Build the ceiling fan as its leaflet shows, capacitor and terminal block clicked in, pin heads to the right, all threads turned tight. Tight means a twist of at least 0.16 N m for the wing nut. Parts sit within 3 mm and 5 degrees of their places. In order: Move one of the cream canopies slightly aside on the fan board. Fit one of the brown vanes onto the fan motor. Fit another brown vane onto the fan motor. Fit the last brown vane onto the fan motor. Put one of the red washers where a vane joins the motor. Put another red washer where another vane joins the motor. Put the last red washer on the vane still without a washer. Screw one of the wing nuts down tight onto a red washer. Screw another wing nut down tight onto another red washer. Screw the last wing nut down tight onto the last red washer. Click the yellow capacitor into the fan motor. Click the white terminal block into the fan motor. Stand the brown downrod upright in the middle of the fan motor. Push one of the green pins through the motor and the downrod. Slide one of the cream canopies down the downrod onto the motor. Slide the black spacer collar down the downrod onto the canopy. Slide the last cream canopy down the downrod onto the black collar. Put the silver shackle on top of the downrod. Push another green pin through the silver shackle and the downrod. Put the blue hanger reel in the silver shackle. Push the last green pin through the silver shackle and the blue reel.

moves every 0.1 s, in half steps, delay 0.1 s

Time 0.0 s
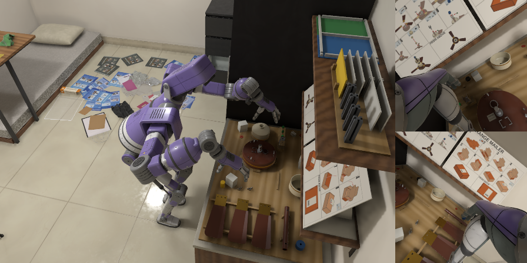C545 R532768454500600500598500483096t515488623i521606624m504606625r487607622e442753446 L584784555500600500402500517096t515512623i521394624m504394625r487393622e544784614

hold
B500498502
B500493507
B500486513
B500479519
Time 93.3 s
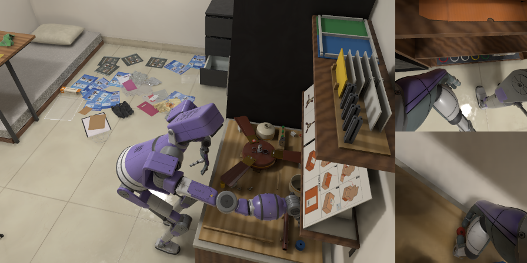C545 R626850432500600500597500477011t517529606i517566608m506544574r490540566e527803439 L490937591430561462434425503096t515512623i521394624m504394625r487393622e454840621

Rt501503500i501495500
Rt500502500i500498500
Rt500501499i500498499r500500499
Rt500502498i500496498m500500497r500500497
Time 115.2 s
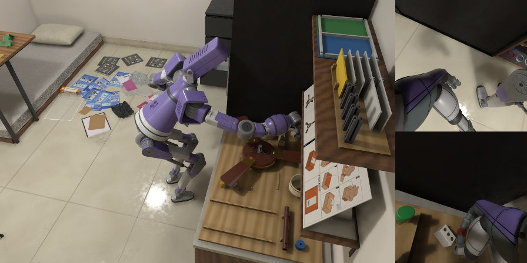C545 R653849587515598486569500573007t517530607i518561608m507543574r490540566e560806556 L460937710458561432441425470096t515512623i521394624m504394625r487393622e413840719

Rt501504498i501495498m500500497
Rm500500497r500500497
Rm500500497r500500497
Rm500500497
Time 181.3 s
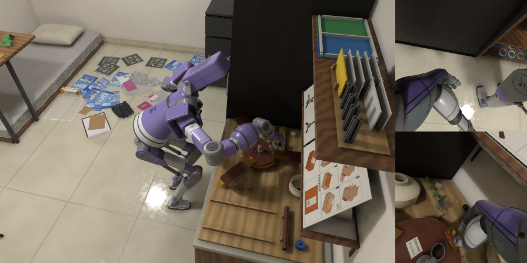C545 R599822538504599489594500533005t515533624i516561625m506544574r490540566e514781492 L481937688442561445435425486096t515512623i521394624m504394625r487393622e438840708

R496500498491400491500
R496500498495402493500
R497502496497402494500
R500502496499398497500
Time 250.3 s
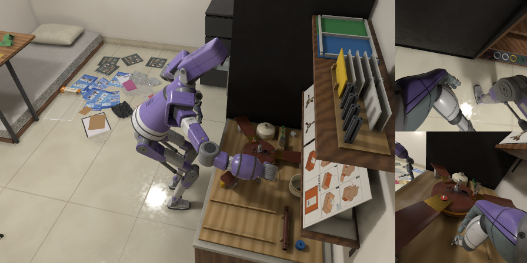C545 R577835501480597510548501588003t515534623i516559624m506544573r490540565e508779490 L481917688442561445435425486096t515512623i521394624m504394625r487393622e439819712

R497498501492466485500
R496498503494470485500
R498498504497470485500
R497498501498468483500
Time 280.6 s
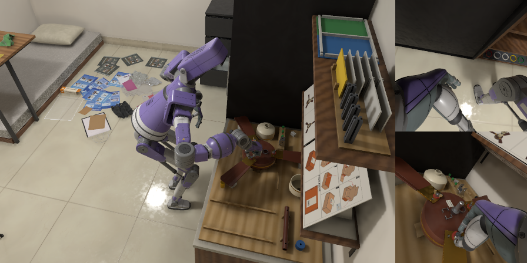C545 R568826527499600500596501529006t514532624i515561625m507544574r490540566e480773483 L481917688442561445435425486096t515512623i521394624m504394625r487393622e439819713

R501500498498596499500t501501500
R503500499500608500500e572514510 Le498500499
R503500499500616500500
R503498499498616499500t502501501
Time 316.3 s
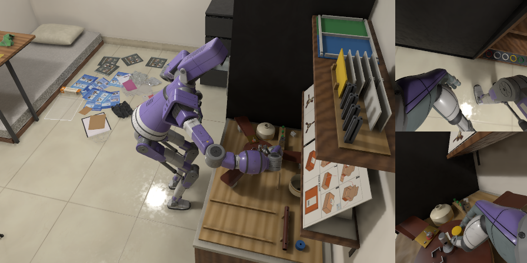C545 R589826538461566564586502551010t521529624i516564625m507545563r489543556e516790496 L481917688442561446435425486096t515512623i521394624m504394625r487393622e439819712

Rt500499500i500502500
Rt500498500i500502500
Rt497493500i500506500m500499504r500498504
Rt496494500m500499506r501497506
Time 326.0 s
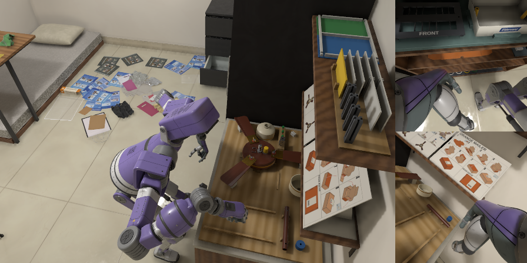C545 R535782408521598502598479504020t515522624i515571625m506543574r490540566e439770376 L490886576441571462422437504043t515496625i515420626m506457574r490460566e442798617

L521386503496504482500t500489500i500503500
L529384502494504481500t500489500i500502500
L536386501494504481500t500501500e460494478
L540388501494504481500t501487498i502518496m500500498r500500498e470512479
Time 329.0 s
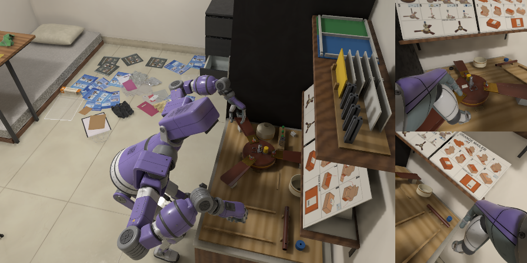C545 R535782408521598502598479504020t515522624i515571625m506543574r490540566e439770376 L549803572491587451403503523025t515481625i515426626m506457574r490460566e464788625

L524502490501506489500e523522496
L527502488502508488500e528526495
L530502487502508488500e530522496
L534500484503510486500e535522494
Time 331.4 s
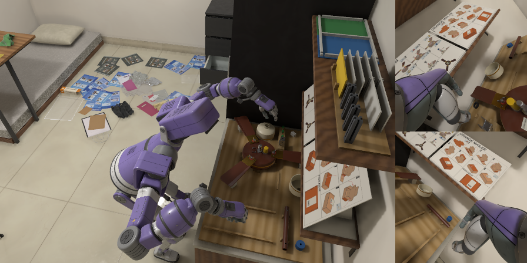C545 R535782408521598502598479504020t515522624i515571625m506543574r490540566e439770376 L593786560542590494434535567025t515481625i515426626m506457574r490460566e506788617

L509488505507500495500e504488500
L505492503505500496500
L504496502
L502498501501500498500
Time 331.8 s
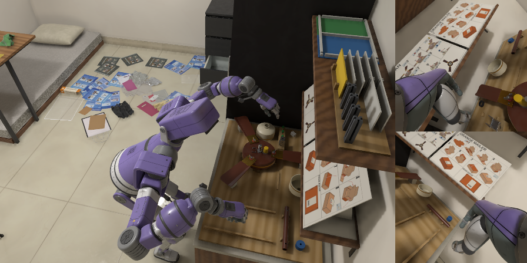C545 R535782408521598502598479504020t515522624i515571625m506543574r490540566e440771376 L595783561546589499436534569025t515481625i515426626m506457574r490460566e507785617

hold
hold
L514518508504502500500
L530536516509502500500
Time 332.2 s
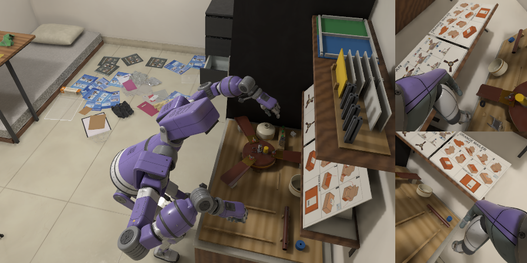C545 R535782408521598502598479504020t515522624i515571625m506543574r490540566e440770376 L596783562547588500437534569025t515481625i515426626m506457574r490460566e507785617

L540546519511504501500
L541548520512504502500
L540550522512504502500
L540550522513502500500
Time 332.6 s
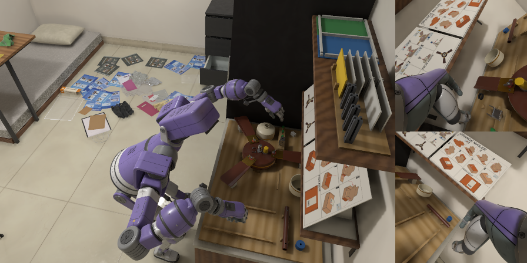C545 R535782408521598502598479504020t515522624i515571625m506543574r490540566e440770376 L604793566546589506438527574025t515481625i515426626m506457574r490460566e510789614

L540548522512502500500
L540546522512504500500
L539548521512504500500
L537546520512502500500
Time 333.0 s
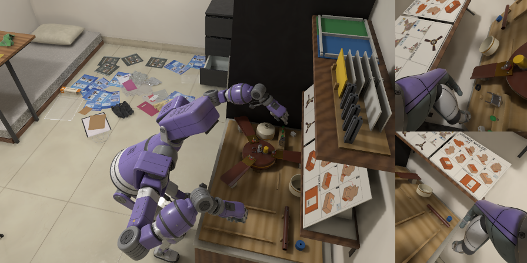C545 R535782408521598502598479504020t515522624i515571625m506543574r490540566e440770376 L613803572546588512440520577025t515481625i515426626m506457574r490460566e515793611

L537546520512502500500
L537542520512504500500
L537546520512504500500
L539548521512502500500
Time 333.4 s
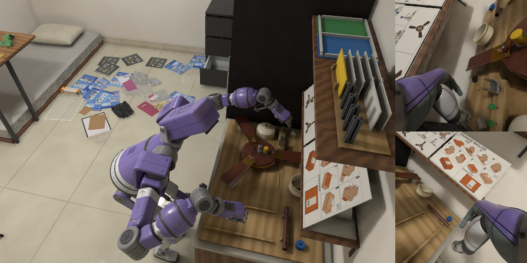C545 R535782408521598502598479504020t515522624i515571625m506543574r490540566e440770376 L621813577546587519442513580025t515481625i515426626m506457574r490460566e519797606

L539546521513502498500
L539548521513504498500
L540550522514504499500
L543550521514504499500
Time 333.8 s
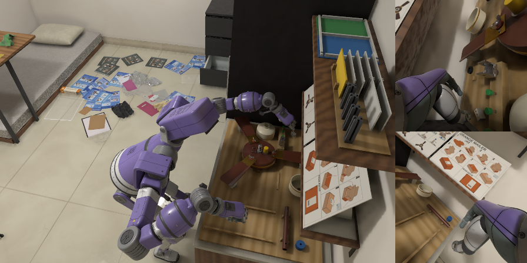C545 R535782408521598502598479504020t515522624i515571625m506543574r490540566e440770376 L629824581547585525444506583025t515481625i515426626m506457574r490460566e524799601

L537544520512502500500
L528536515507502499500
L516518509505500498500
L505506503503500499500
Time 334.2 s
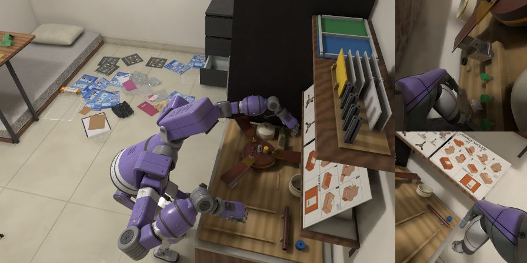C545 R535782408521598502598479504020t515522624i515571625m506543574r490540566e440770376 L636833585548583530446500584025t515481625i515426626m506457574r490460566e530800594

hold
hold
hold
hold
L504514502
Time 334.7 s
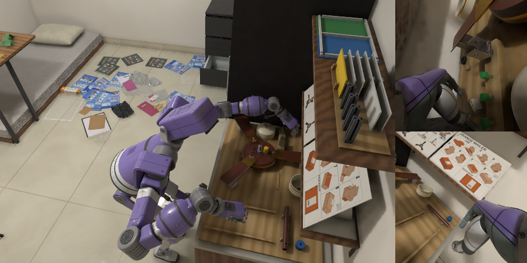C545 R535782408521598502598479504020t515522624i515571625m506543574r490540566e440770376 L637833586548582531446500584025t515481625i515426626m506457574r490460566e530800593

L509530505
L511536506500502500500
L509534505
L507528504
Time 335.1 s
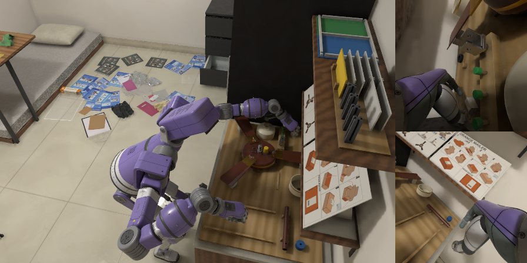C545 R535782408521598502598479504020t515522624i515571625m506543574r490540566e440770376 L638838587548582531447500585025t515481625i515426626m506457574r490460566e531801591

L507524504
L504512502
L500506500
hold
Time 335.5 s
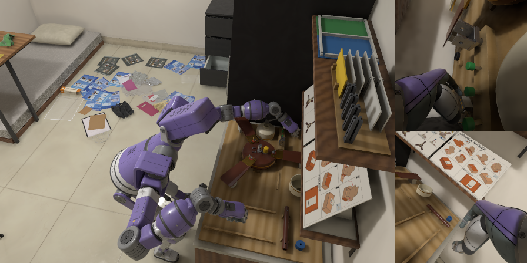C545 R535782408521598502598479504020t515522624i515571625m506543574r490540566e440770376 L639843587548582530447500585025t515481625i515426626m506457574r490460566e533802588

hold
Lt500496500i500503500
Lt500493500i500505500
Li500505500
Lt500495500i500506500
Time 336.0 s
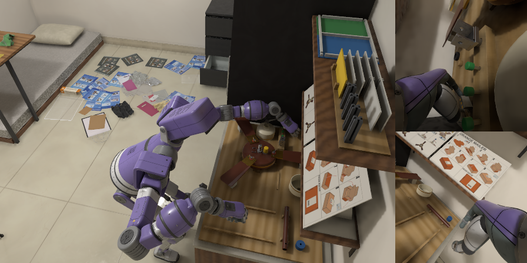C545 R535782408521598502598479504020t515522624i515571625m506543574r490540566e440770376 L639843587548582531447500585018t515477625i516429626m506457574r490460566e533802588

Lt500495500i500506500
Lt500498500i500503500
Lt500496499i500505499r500500499
Lt500492497i501509497m500500498r500500497
Lt500488497i501512497m500500497
Lt501488497i501511497m500500497r500500497
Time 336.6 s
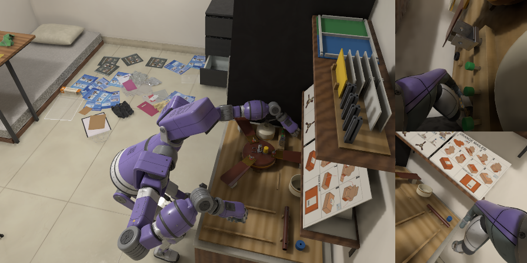C545 R535782408521598502598479504020t515522624i515571625m506543574r490540566e440770376 L639843587548582531447500585014t515474624i515433626m506457573r490460565e533802588

Lt501488497m500500497r500500497
Lm500500497r500500497
Lm500500497r500500497
L500496500
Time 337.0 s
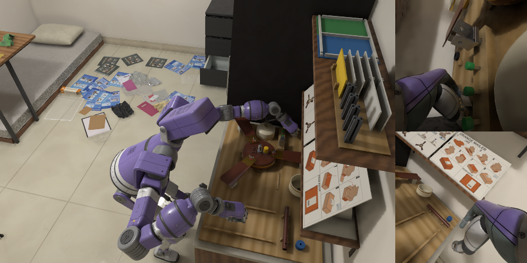C545 R535782408521598502598479504020t515522624i515571625m506543574r490540566e440770376 L639843587548582531447500585013t515473624i515433625m506457569r490460561e533802588

L495476497m500500497r500499497
L487452491500502500500
L465432476502512505500i502511497m500500497
L447420464501520510500m500499497r500499498
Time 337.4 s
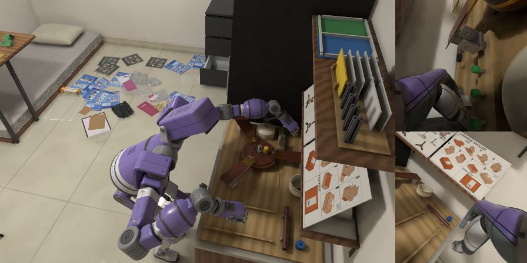C545 R535782408521598502598479504020t515522624i515571625m506543574r490540566e440770376 L638838586549582530447500585013t515473624i515433625m506457566r490459558e531801591

L434416457501526514500e482468538
L429414455502530517500
L425410457502530517500
L423414458499530518500
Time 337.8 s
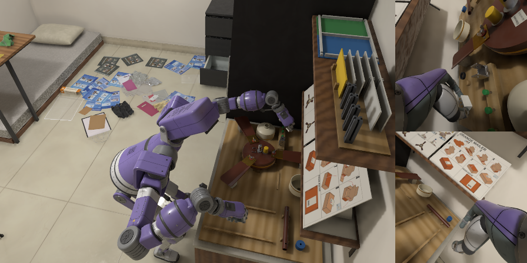C545 R535782408521598502598479504020t515522624i515571625m506543574r490540566e439770376 L625820577546586523464494593014t515473624i516433625m506456563r490458556e527796599

L420416463499530518500
L414416465498530517500
L409420471496528516500
L407432474497528514500
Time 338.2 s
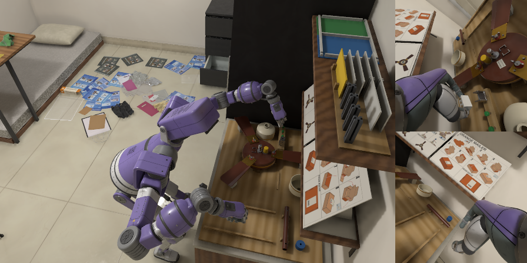C545 R535782408521598502598479504020t515522624i515571625m506543574r490540566e439770376 L607802568540591514485491599013t515473624i516433625m506456563r490458556e526789602

L407454479495526509500
L412480482495522504500
L425508482494518499500e450500541
L442530477491514495500e438500546
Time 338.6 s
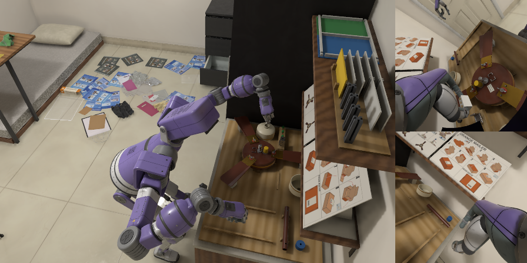C545 R535782408521598502598479504020t515522624i515571625m506543574r490540566e439770376 L588792563536593505504493600013t515473624i516433625m506456563r490458556e521787607

L451558469491512488500e429500548
L456580460491514484500e422492547
L464578458492512485500
L475568462492510485500
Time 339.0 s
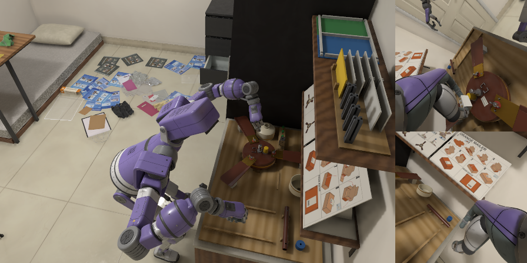C545 R535782408521598502598479504020t515522624i515571625m506543574r490540566e440770376 L577803556544590497513497599013t515473624i516433625m506456563r490458556e506786617

L483564461494508485500
L488564459494508485500
L491554463495508488500
L492540473496506491500
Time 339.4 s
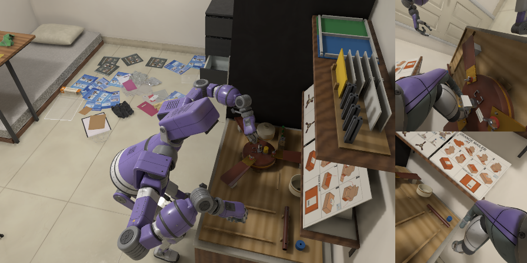C545 R535782408521598502598479504020t515522624i515571625m506543574r490540566e440770376 L573817547553584490519499598013t515473624i516433625m506456563r490458556e499784621

L497520485
hold
hold
hold
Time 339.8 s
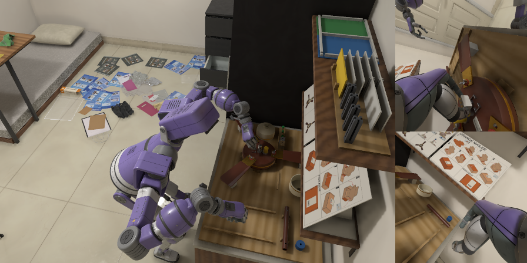C545 R535782408521598502598479504020t515522624i515571625m506543574r490540566e440770376 L572822543556582488522500598013t515473624i516433625m506456563r490458556e498786621

L499506502501502489500
L498514504504504480500
L498516504505504478500
L496514503503502481500t502489497m500499500r499499500
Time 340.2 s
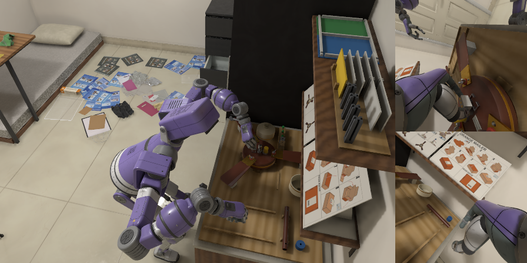C545 R535782408521598502598479504020t515522624i515571625m506543574r490540566e440770376 L572824543562578488523497597013t515473624i516433625m506456563r490458556e497782622

L497512501501502489500
L498510499
L496508498
L495502497
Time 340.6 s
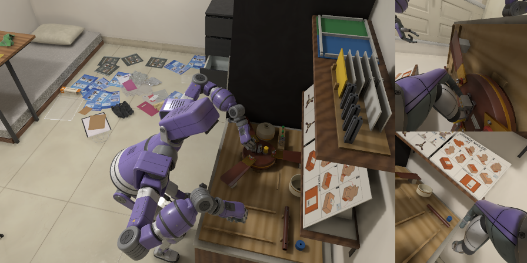C545 R535782408521598502598479504020t515522624i515571625m506543574r490540566e440770376 L572826544568572488524493597014t516473624i516433625m506455563r489457556e495775623

L495500497501500503500
L497500496499500506500
L503500499497498514500
L504500500496498520500
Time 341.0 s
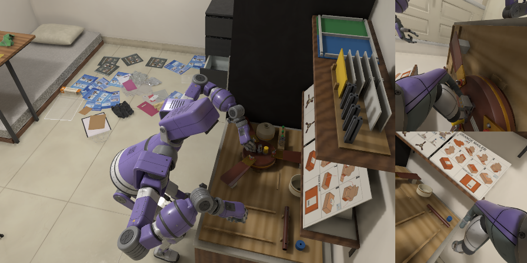C545 R535782408521598502598479504020t515522624i515571625m506543574r490540566e440770376 L571826543567573488524494597014t516474624i516433625m506455563r489457556e495777623

L504502500496500520500
L504502500495500518500
L504502502498500512500
L504504502499500506500
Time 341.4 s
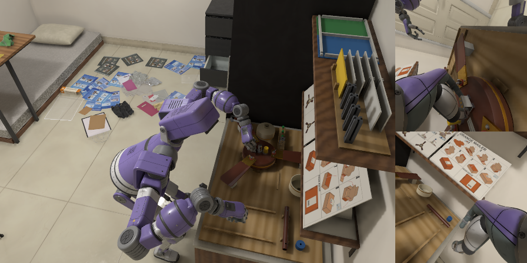C545 R535782408521598502598479504020t515522624i515571625m506543574r490540566e440770376 L572827543556581486524500597014t515474624i516434625m506455563r489457556e498787621

hold
hold
hold
L500504500t503476493i503522493m500501501r500501501
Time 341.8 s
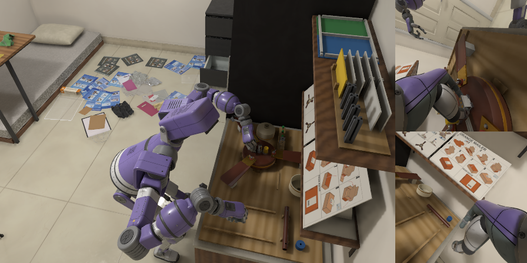C545 R535782408521598502598479504020t515522624i515571625m506543574r490540566e439770376 L572827543554583485524502597014t516474624i516434625m506455563r489457556e498789620

L500508500t505461483i506536483r500501502
L500512500t507454476i509543475r500500501
L500516500t507454476
L500518500i509543475m500499499r500499499
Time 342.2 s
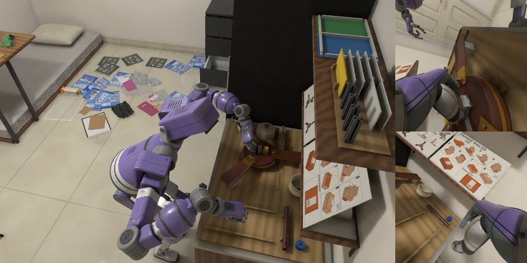C545 R535782408521598502598479504020t515522624i515571625m506543574r490540566e440770376 L572828543555582485524502597012t514472624i515434625m506456564r489457557e498789620

L500520500
L500520500501500503500
L501522498
hold
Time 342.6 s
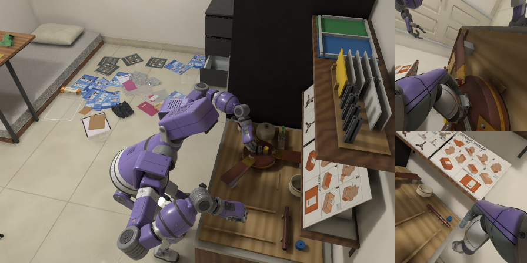C545 R535782408521598502598479504020t515522624i515571625m506543574r490540566e440770376 L572829544555582485524502597012t513471623i515433624m506455563r489457556e498789620

L501522498
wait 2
L501504498
L500504496
L500502496
